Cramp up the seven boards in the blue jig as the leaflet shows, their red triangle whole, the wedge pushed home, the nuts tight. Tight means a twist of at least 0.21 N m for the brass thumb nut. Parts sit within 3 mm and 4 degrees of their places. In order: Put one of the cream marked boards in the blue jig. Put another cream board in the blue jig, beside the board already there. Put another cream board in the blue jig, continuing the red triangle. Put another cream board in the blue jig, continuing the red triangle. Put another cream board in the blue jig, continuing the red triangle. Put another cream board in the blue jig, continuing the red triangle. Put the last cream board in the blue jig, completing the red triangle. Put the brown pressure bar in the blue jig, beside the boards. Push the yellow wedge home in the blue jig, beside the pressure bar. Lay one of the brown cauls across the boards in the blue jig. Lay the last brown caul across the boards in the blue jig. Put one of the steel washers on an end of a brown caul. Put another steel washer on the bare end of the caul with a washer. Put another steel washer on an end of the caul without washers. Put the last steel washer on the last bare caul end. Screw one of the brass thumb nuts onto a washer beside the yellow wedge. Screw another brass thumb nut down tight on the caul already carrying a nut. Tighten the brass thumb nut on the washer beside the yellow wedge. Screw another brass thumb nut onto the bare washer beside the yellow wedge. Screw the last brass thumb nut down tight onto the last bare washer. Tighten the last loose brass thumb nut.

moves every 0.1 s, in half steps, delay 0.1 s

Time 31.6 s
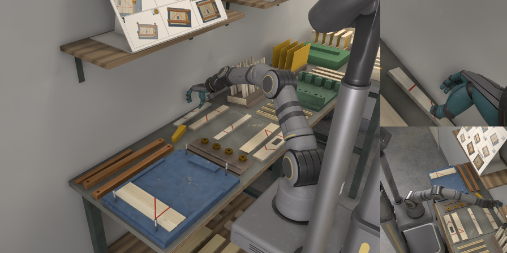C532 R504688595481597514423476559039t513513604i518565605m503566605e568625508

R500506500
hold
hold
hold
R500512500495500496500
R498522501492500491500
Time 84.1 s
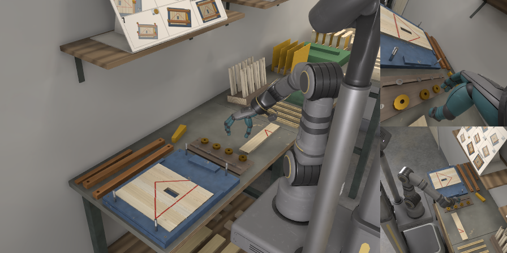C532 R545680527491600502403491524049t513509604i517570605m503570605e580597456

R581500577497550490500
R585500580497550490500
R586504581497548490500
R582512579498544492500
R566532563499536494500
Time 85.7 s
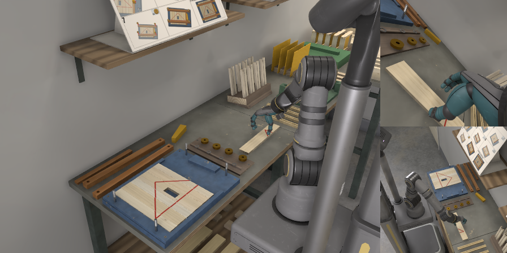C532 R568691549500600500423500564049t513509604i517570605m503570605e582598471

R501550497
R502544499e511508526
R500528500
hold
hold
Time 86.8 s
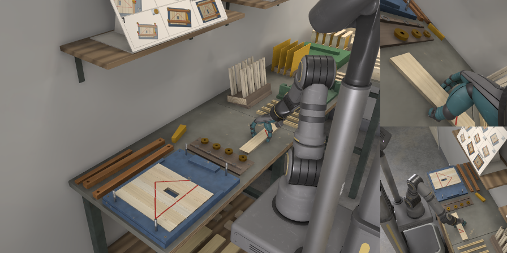C532 R568699548500600500423500564049t513508604i517570605m504570605e583600476

hold
Rt500505500i500495500m500495500
hold
R500500500t500505500i500495500m500495500
Rt500504500i500495500m500495500
Rt500499500i500495500m500495500
Rt500503500i500499500m499500500
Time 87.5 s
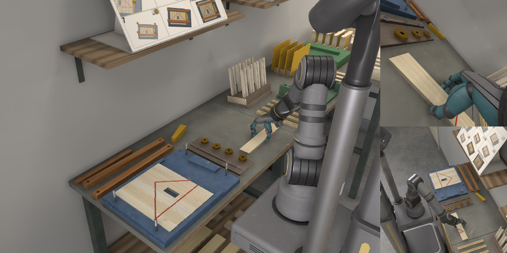C532 R568699548500600500423500564040t513513605i517565605m504565605e583600476

Rt500510498i500496499m500499499
Rt501517497i500493499m500498499
R498484501i500492499m500496499
R498456501t501515498i500490499m500494499
R497418502i500489498
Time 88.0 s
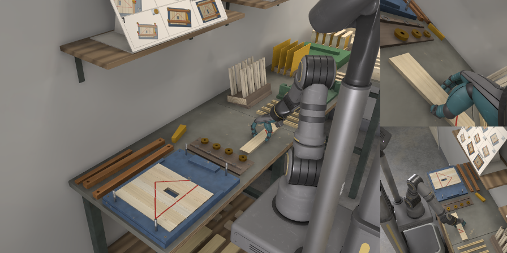C532 R568699548500600500423500564037t513515604i518564605m503565605e583600476

R491386501500502500500
R465384504500510500500
R427408511500524500500
R386446517500538500500
R366476522500548500500
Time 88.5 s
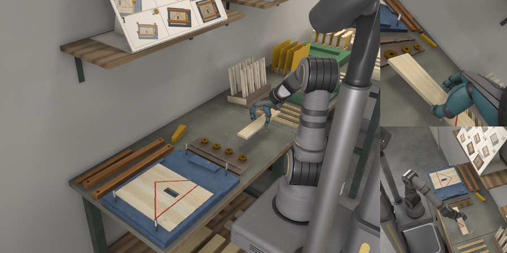C532 R564680549500600500426500567037t513514605i518563605m503564605e581597464

R359490522500550500500
R363496521501550502500
R368498516501548502500
R370498513502550503500
R373498506502550503500
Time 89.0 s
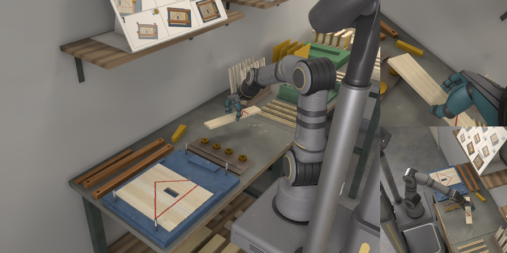C532 R538677552502600499451502587037t513514605i518563605m503564605e577597465

R373498494504552502500
R380498479503554501500
R390498456503554501500
R403498435503554501500
R423498414503554501500
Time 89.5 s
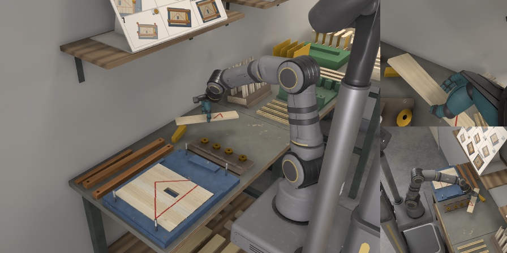C532 R513677550501600499484501599037t513514605i518563605m503564605e569600472

R440500396503554501500
R461500384501554502500
R477500376500552500500
R490500371500552500500
R499500366499552498500
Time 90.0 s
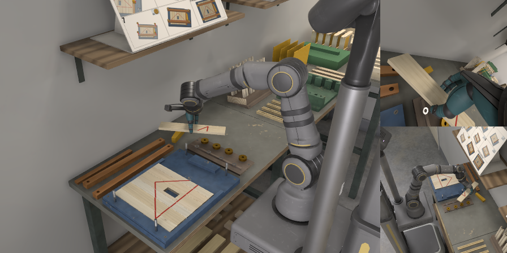C532 R501677527500600501524499597037t513514605i518563605m503564605e562600469

R503500361498554501500
R503502358497552499500
R502510359497550499500
R503524372497544499500
R503546407497532499500
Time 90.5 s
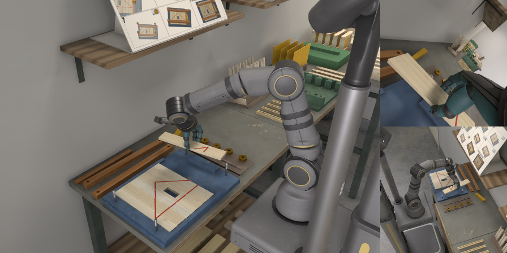C532 R501678500500600501556499583037t513514605i518563605m503564605e559601465

R503562442497520499500e466514513
R502564476
R502552492
R502532499
hold
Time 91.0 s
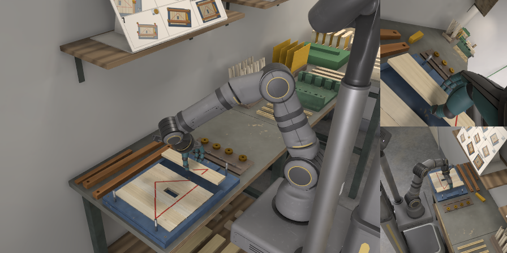C532 R501688490500600500565500576037t513514605i518563605m503564605e555603467

hold
hold
R501500502
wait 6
R501504502499502498500t502516497i499491498
R504510502497502495500
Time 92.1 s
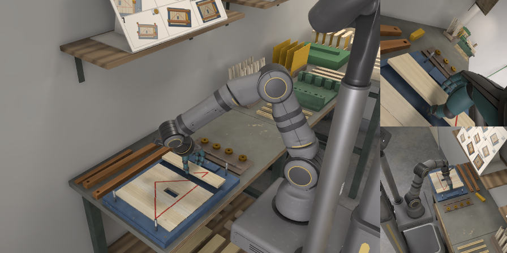C532 R501690490500600500565500576037t513514605i518563605m503564605e554603467

R504514502
R501516502
R499516503
R498514504
R498512504501500502500
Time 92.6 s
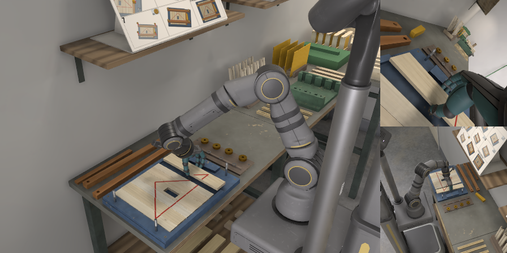C532 R502692490502600499566500575037t514514605i517563605m503564605e552604468

R499510503502500503500
R500508500503500505500
R500506500
hold
R501502502
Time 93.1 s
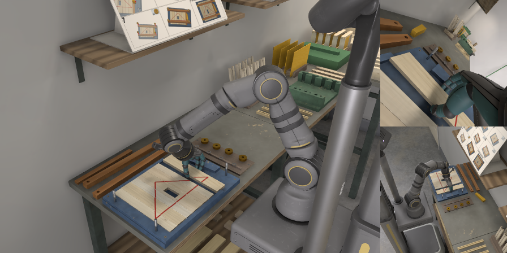C532 R501694490500600500566500575037t513514604i517564605m503564605e552604468

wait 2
R501500502t500508499i500495499m500497499
Rt500501500i500501500m500500501
R501498502t500499500m500501500
Rt500499500i500502500m500502500
R501496502492500507500t500498500i500502500m500503500
R501492502485500514500t500498500i500503500m500503500
R501490502477500521500t500497500
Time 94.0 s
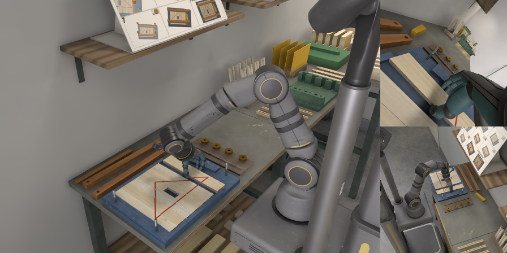C532 R501694490500600499566501575042t513512605i517566605m503566605e552604468

R497490499477500521500t500498500
R493494492481500516500t500499500m500501500
R486496485
R484498481
R485500483
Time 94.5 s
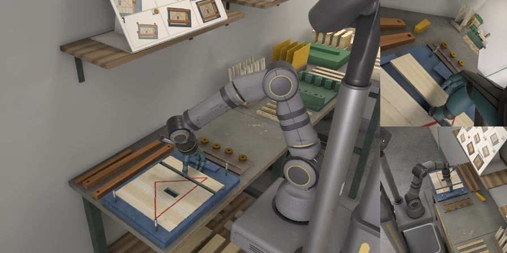C532 R500693489488598487565518574046t513509605i517568605m503568605e558602467

R488500488
R493500492
hold
hold
Ri501500500
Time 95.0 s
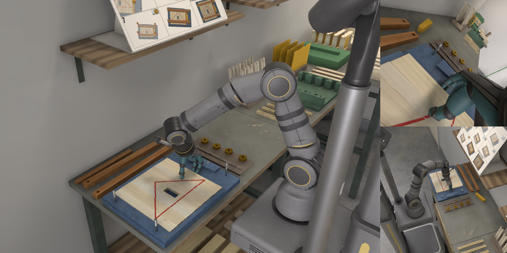C532 R498693486488598486565518574047t513509605i517569605m503569605e556602467

Ri501499500
Rm500499500
hold
R501498502
R503494505
R504476507m500498500
R504450507
R502426503t500501500m500499500
R501416502m500501500
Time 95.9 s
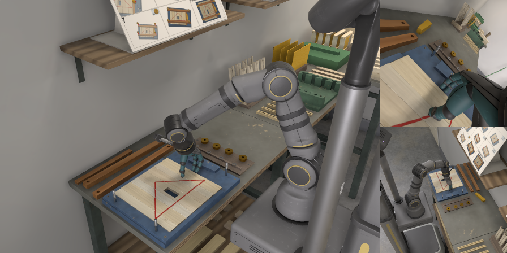C532 R498689487488598486565519574046t513509605i518568605m503568605e559601466

R500428500
R501454502
hold
hold
hold
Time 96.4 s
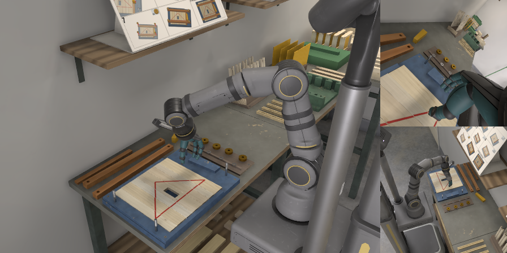C532 R499678486488598486565519574046t513510605i518568605m503569605e562599463

hold
B500504500
B499515500
B497530499
B495545499
B493556500
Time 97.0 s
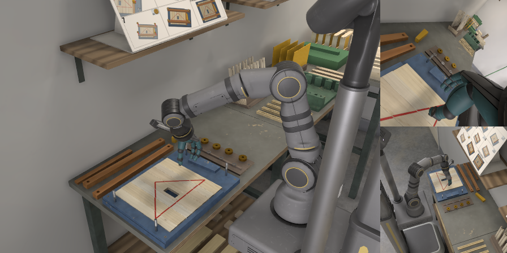C532 R496678483488598486565519574046t513510605i518568605m503569605e559599459

B493561500
B493559500
B494552500
B495540500
B497525500
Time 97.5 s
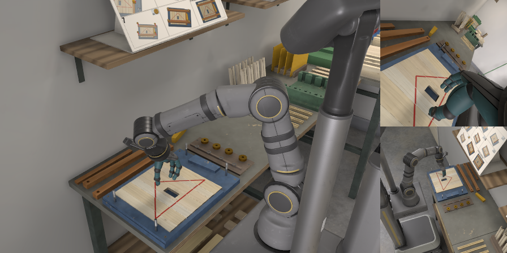C532 R478678457488598486565518574046t513510605i518568605m503569605e541599433

hold
hold
hold
hold
hold
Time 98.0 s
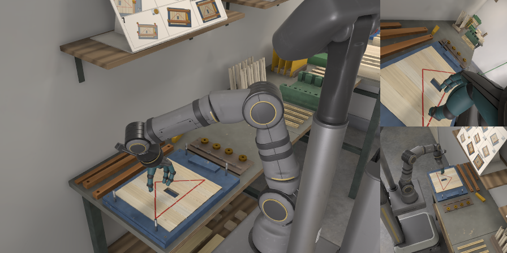C532 R476678454488598486565519574046t513510605i518568605m503569605e540599431

hold
hold
R484502512502490499500t500505500i500495500m500495500
R465504523505480497500t500511500i500489500m500489500
R444508536506466494500t499509500i500491500m500491500
R432510543510458494500t500505499i500497499m500499499
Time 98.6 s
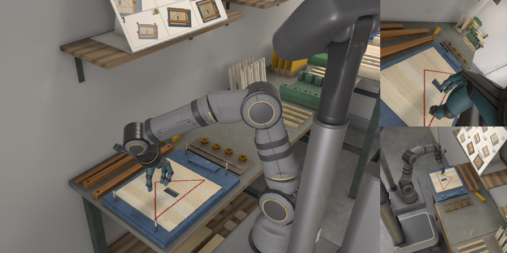C532 R474678455489598486562518576036t513514605i518563605m503564606e539600432

R429512545510452494500t500501500i500499500m500498500
R429510545513450495500i500501500m500499500
R431510544513450495500t500505499i499497500m500497500
R432508543514450496500t500502500i500499500
R433510540513450499500t500502500
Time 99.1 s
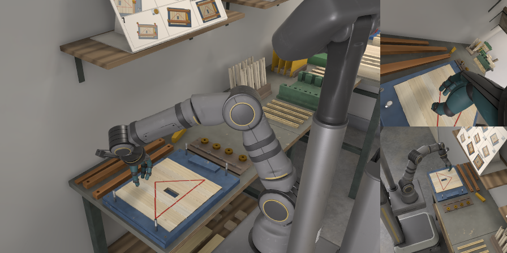C532 R461680464497600491536509593026t513520604i518559605m503559605e529605437

R435508539513450499500t500507498i500497499m500497499
R438508540514448501500t499500500i500501500m501500500
R439508539514448501500t500504499i500498500m500498500
R439508539514448501500t500497501i500501501m500500501
R441510538514450503500t500501500m500499500
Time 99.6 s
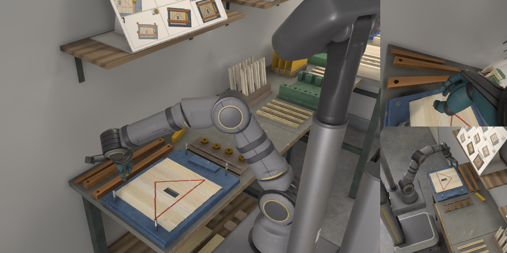C532 R447682472500600501499499600019t513525604i518557605m504556605e523609440

R439508539514450503500t501507499i500496499m500497499
R439508539513450506500t500498501i500499500m500499500
R439508539513448506500m500501500
R439510541513448506500
R439510541513448506500t500498500
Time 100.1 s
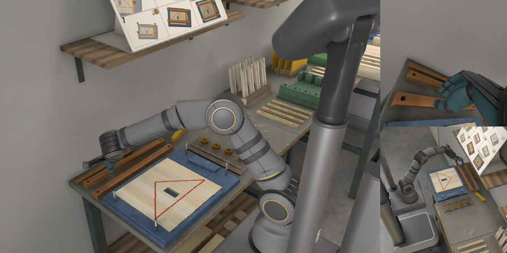C532 R436684479497600509469491595018t513524604i518556605m504555605e521612442

R437510543511450507500e487526533
R435510544512452509500e488528538
R437512543511454510500e486534539
R442514539508458509500e484534535
R449516535507464508500
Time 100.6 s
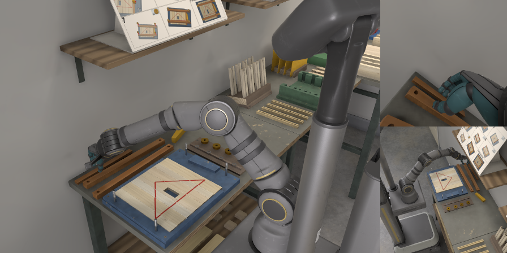C532 R423686488489598515440482578021t513523604i518556605m504556605e518617449

R462516525504472507500
R474518518503480505500
R487514510
R494508506502494503500
R498504504501498502500
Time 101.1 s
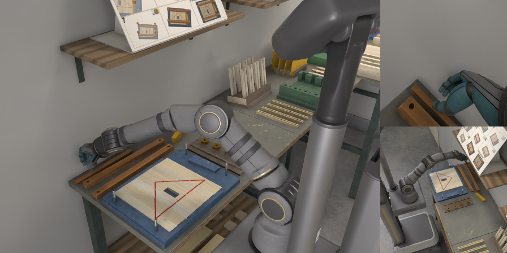C532 R415690493483597515427477564021t513523604i518556605m504556605e515622453

hold
R501500502
hold
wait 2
R500518504499500498500
R500538504496500498500
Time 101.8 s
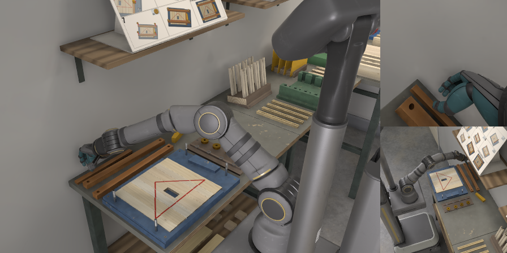C532 R415690493482597516426476564021t513523604i518556605m504556605e515623453

R500548504495500496500
R500542504
R501528502494500494500
R503516501491500489500
R502508499485500483500
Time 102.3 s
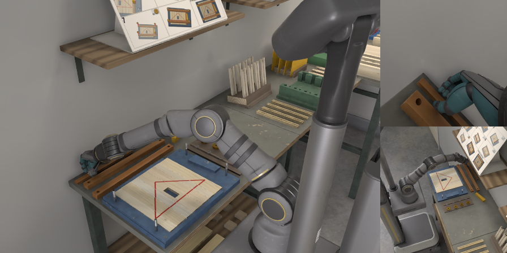C532 R415698493485598513426480564020t513523604i518556605m504556605e513626455

R503508498482500478500
R503506498480500479500
R505506497484500481500t500497500
R504502500488500488500
Rt500497501
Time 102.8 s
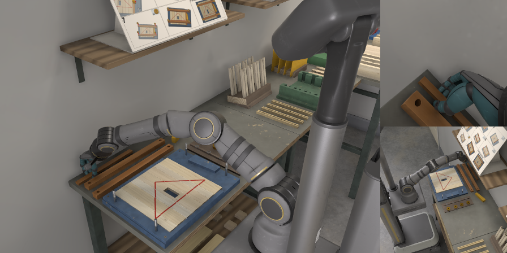C532 R415699493498600502425497566020t513524604i518556605m504556605e512632459

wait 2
R500500500
hold
Rt500506500i500495500m500496500
hold
Rt500507499i500495500m500496500
